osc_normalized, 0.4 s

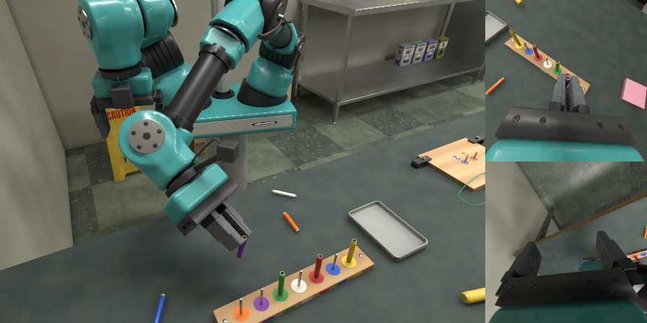R 553 -236 183, 0 0 -100, 0 100 0, 94. L 809 -79 120, 58 58 -57, 70 -72 -1, 8. Camera 1130 -121 485, -80 13 -58, 17 98 -1

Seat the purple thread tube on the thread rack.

[0.000, 0.000, 0.000, 0.000, 0.000, 0.000, -1.00, -0.007, 0.001, -0.037, 0.061, -0.115, -0.126, 1.00]
